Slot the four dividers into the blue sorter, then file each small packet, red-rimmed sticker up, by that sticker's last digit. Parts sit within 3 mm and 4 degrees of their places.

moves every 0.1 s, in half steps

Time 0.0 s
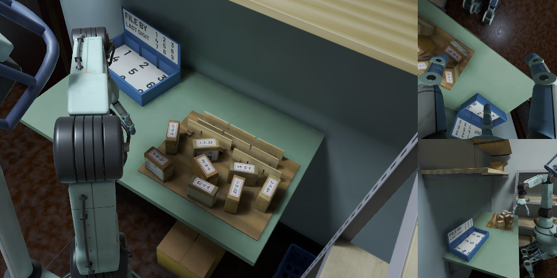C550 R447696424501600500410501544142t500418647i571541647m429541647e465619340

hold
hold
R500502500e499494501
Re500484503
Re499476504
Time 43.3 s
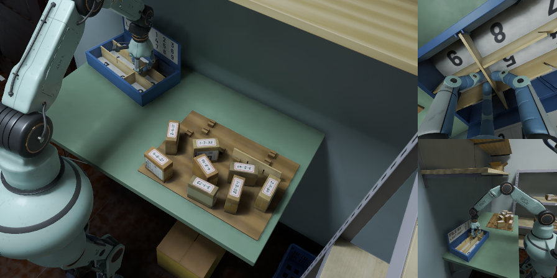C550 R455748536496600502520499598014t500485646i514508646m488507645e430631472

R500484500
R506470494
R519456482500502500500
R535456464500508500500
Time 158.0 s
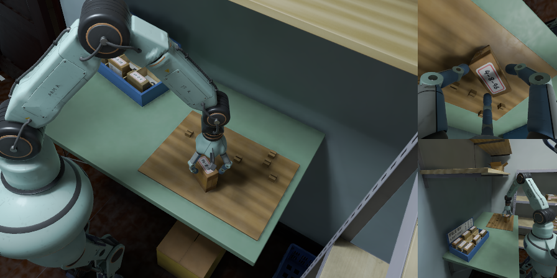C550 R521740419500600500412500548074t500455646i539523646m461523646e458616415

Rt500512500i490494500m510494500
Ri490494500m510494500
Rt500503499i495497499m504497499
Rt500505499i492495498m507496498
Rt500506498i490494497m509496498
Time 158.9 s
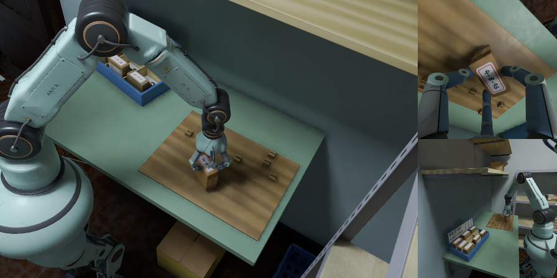C550 R521737419500600500412500548053t500466645i532518646m471515646e457615415

R498440507
R492434532500496500500
R486442561500494500500t500505499i489493497
R480464586500494500500
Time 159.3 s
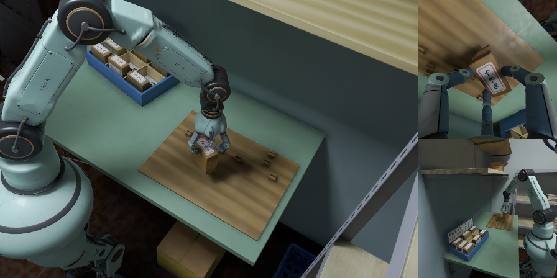C550 R519724428501600500411501546053t500467646i532518646m471516646e449609417

R476488599501494501500
R473498604501494501500
R470500604500492500500m508500499
R464498604500492500500
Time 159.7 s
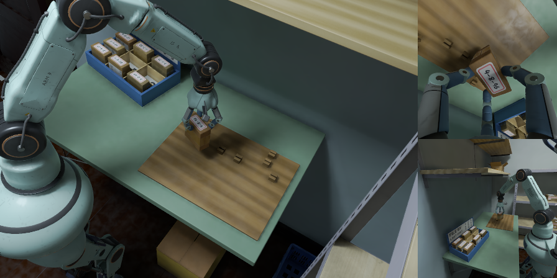C550 R513723451500600499409501541053t500467646i532518647m471516646e446609426

R462498601501494501500
R462498601501494501500i489494497m507496498
R460500600501492501500
R457498597501492501500
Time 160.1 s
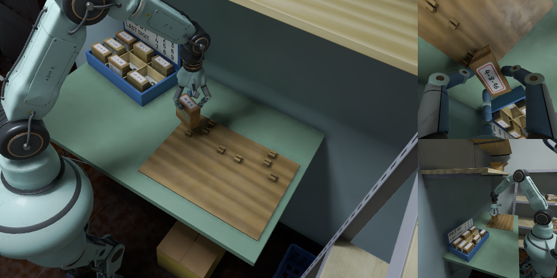C550 R505723471500600499407500536053t500467646i532518647m471515646e443610435

R453498595500494500500m508498498
R450498595501494499500i489493497
R446498597503492500500
R446496594501492501500
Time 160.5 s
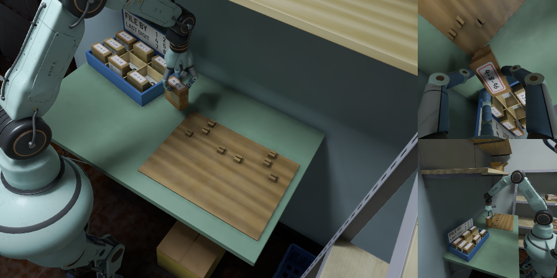C550 R493723495500600499405501531052t500467646i532518647m472514646e439612443

R443498591501492501500
R442498590501494501500m508499498
R439498590501494501500
R438498585500492500500
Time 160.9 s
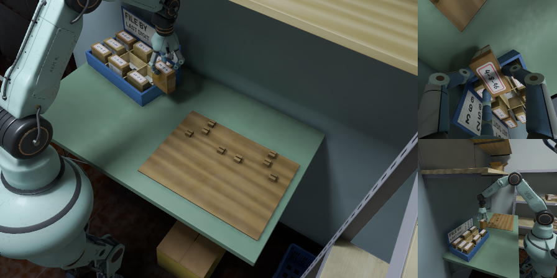C550 R480722514500600499403500526052t500467646i532518647m472515646e435616452

R438498580500492500500
R447498568
R457498553501498501500
R470498538
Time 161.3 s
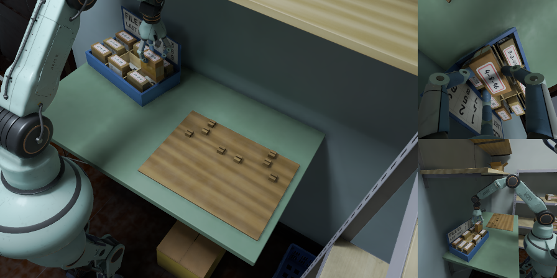C550 R470722527500600499403501523052t500467646i532518647m472515646e430619460

R481500524
hold
R499498501i489493497m508500498
hold
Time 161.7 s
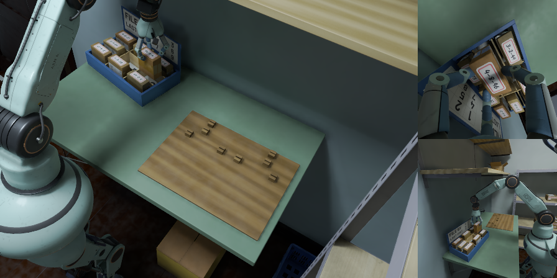C550 R467722530500600499403500523052t500467646i532518647m472515646e430620461

hold
hold
R500512500i488494497m507497498
R500526500
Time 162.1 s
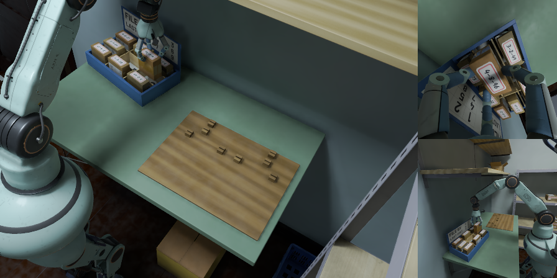C550 R467724530500600499403500523052t500467646i532518647m472515646e430621462

R499544501
R499558501
R500556500
R500546497
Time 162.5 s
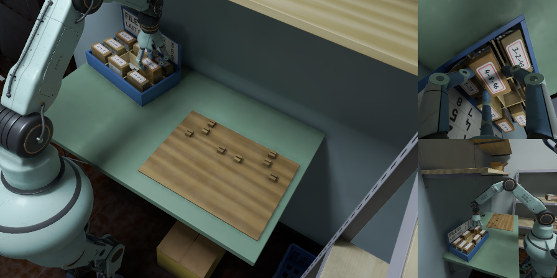C550 R467735530500600499403500523052t500467646i532518647m472514646e432625465

R499528499
R500516500
R500506500
Ri490493497m508499498
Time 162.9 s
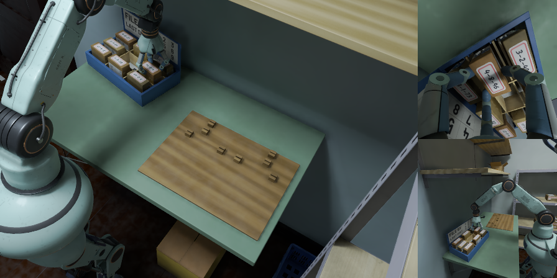C550 R467739530500600499403500523052t500467646i532518647m472514646e432627467

R500500500
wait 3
Rt500503499i495497499m504500499
Rt500499500i499500500m500500501
Rt500498500i502501500m498501500
Rt500496500i503502500m496502500
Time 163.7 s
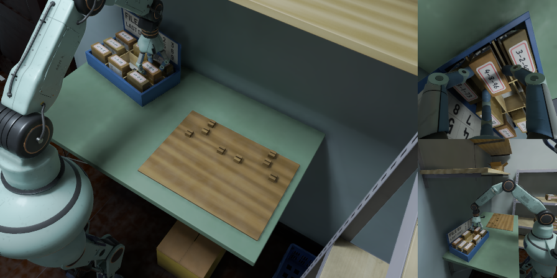C550 R467739530500600499403500523055t500465646i534519647m470514646e432627467

Rt500492500i506504500m492506500
Rt500492500m492507500
Ri502502500
Rt500498501m498503501
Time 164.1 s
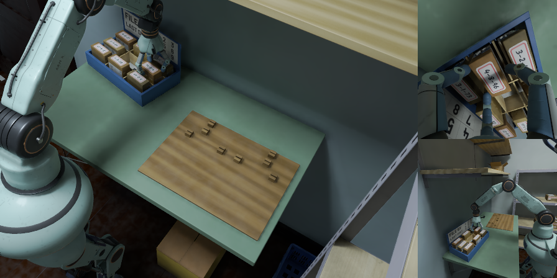C550 R467739530500600499403500523071t500457646i538522647m463521646e432627467

R500494500
R500482500i499499500
R499462499
R496440499
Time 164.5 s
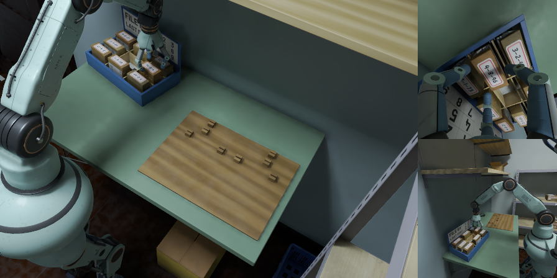C550 R467733530500600500403500523071t500457647i538522647m463522647e431625465

R473436495
R438446491
R411462486
R401476481
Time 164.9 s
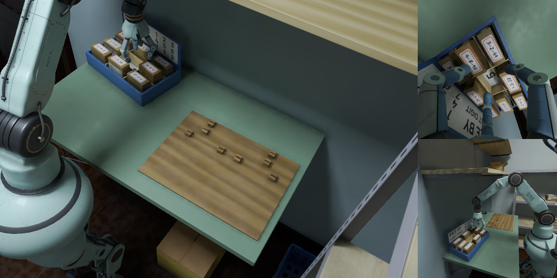C550 R452722528500600500403501523070t500457647i537521647m463522647e424616459

R409482472
R421478459
R464478449
R526480444
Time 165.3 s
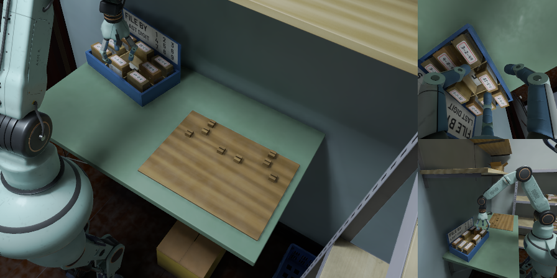C550 R440718519501600500403501523070t500457647i537521647m463522647e416607450

R570484446
R586486450
R580488459
R563490470
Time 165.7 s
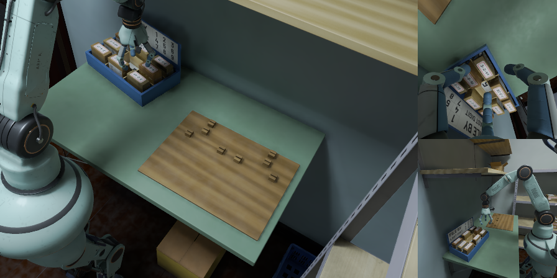C550 R457715508500600500403500523070t500457647i537521647m463522647e420605444

R546492478
R530496485
R517498492
hold
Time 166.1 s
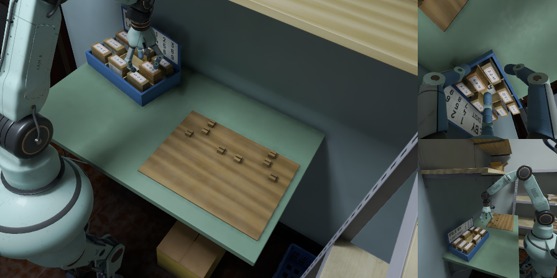C550 R463714506500600500403500523070t500457647i537521647m463522647e423605443

hold
hold
hold
hold
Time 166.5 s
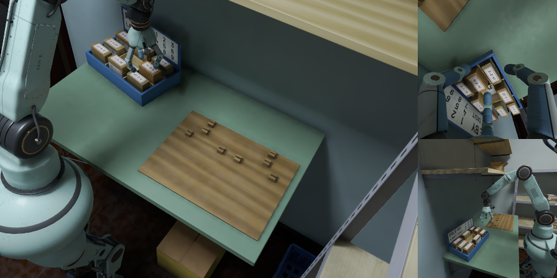C550 R463714506500600499403500523070t500457647i537521647m463522647e423605443

hold
hold
hold
hold
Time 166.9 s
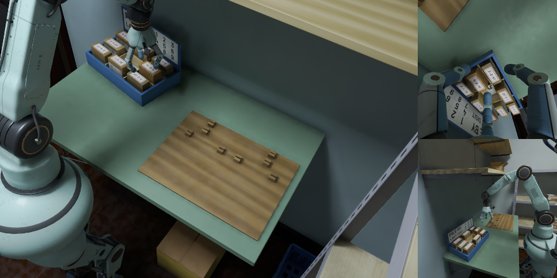C550 R463714506500600499403500523070t500457647i537521647m463522647e423605443

done
